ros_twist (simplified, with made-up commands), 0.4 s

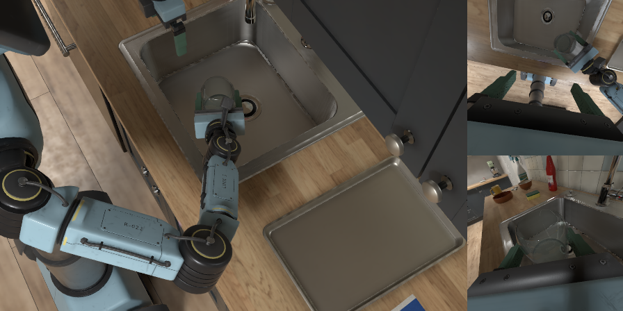R 495 -49 109, 41 84 -34, 90 -44 0, 79. L 422 13 340, 0 0 -100, 0 -100 0, 110. Camera 136 -805 1377, 22 42 -88, 87 -50 -2

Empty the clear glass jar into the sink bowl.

right_twist: {linear: {x: 0.006, y: 0.122, z: -0.004}, angular: {x: 0.00, y: 0.00, z: -0.11}}
right_gripper: {position: 0.069}
left_twist: {linear: {x: 0.000, y: 0.000, z: 0.000}, angular: {x: 0.00, y: 0.00, z: 0.00}}
left_gripper: {position: 0.110}
